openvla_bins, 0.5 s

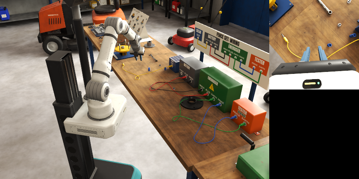R 35 -249 2007, 16 55 82, 96 11 -26, 28. Base. Camera 1801, -5 -85 -53

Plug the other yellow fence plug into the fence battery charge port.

51 122 173 124 57 84 66 128 128 128
